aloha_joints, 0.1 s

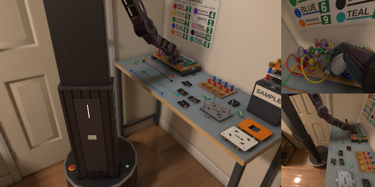R joints -7 22 37 48 111 -27 -39, 346 -493 889, 69 31 -65, 42 -91 1, 3, tips 15 28 91, 15 49 92, 6 38 53, -9 36 47, -18 35 43. Torso joints 926. Base. Camera -1058 -228 1446, 85 -4 -53, -4 -100 1
[-0.130, 0.381, 0.639, 0.834, 1.935, -0.463, -0.683, 0.04, 0.015, 0.028, 0.091, 0.015, 0.049, 0.092, 0.006, 0.038, 0.053, -0.009, 0.036, 0.047, -0.018, 0.035, 0.043, 0.926, 0.000, 0.000, 0.000]

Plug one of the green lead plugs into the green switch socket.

[-0.116, 0.383, 0.655, 0.805, 1.943, -0.484, -0.719, 0.00, 0.017, 0.047, 0.079, 0.019, 0.031, 0.080, 0.006, 0.038, 0.053, -0.009, 0.036, 0.047, -0.018, 0.034, 0.044, 0.926, 0.000, 0.000, 0.000]
